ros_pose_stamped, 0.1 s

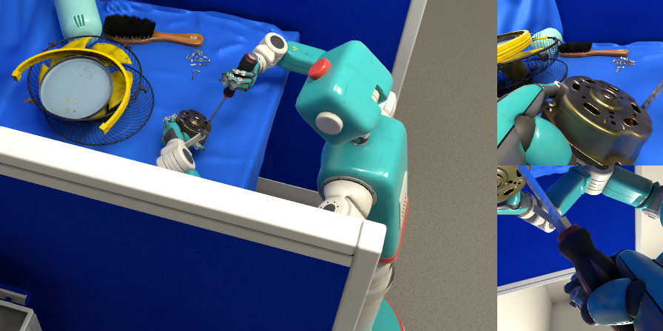R 376 -126 167, 74 54 39, -55 83 -11, 0, tips 9 33 77, 14 31 79, 3 25 76, -8 31 78, -19 31 71. L 434 -64 41, -29 -67 -68, -85 51 -15, 63, tips 10 19 75, 14 -76 78, 2 -76 80, -8 -72 79, -19 -68 68. Camera 67 981 1457, 12 -57 -81, -96 -27 4
right_pose: {position: {x: 0.3765, y: -0.1256, z: 0.1670}, orientation: {x: -0.202, y: 0.514, z: 0.213, w: 0.806}}
right_gripper: {position: 0.0000}
right_thumb: {thumb_x: 0.0093, thumb_y: 0.0330, thumb_z: 0.0772}
right_index: {index_x: 0.0135, index_y: 0.0308, index_z: 0.0795}
right_middle: {middle_x: 0.0033, middle_y: 0.0248, middle_z: 0.0758}
right_ring: {ring_x: -0.0076, ring_y: 0.0310, ring_z: 0.0776}
right_little: {little_x: -0.0187, little_y: 0.0311, little_z: 0.0709}
left_pose: {position: {x: 0.4342, y: -0.0638, z: 0.0413}, orientation: {x: 0.424, y: -0.812, z: 0.254, w: 0.309}}
left_gripper: {position: 0.0634}
left_thumb: {thumb_x: 0.0099, thumb_y: 0.0193, thumb_z: 0.0745}
left_index: {index_x: 0.0139, index_y: -0.0758, index_z: 0.0783}
left_middle: {middle_x: 0.0024, middle_y: -0.0761, middle_z: 0.0797}
left_ring: {ring_x: -0.0082, ring_y: -0.0721, ring_z: 0.0794}
left_little: {little_x: -0.0187, little_y: -0.0684, little_z: 0.0678}

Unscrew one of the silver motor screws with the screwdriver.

right_pose: {position: {x: 0.3765, y: -0.1242, z: 0.1654}, orientation: {x: -0.217, y: 0.506, z: 0.228, w: 0.803}}
right_gripper: {position: 0.0003}
right_thumb: {thumb_x: 0.0158, thumb_y: 0.0543, thumb_z: 0.0615}
right_index: {index_x: 0.0128, index_y: 0.0127, index_z: 0.0665}
right_middle: {middle_x: 0.0033, middle_y: 0.0254, middle_z: 0.0768}
right_ring: {ring_x: -0.0075, ring_y: 0.0318, ring_z: 0.0772}
right_little: {little_x: -0.0170, little_y: 0.0286, little_z: 0.0700}
left_pose: {position: {x: 0.4333, y: -0.0643, z: 0.0403}, orientation: {x: 0.424, y: -0.813, z: 0.253, w: 0.310}}
left_thumb: {thumb_x: 0.0091, thumb_y: 0.0186, thumb_z: 0.0749}
left_index: {index_x: 0.0140, index_y: -0.0689, index_z: 0.0810}
left_middle: {middle_x: 0.0025, middle_y: -0.0716, middle_z: 0.0810}
left_ring: {ring_x: -0.0082, ring_y: -0.0688, ring_z: 0.0803}
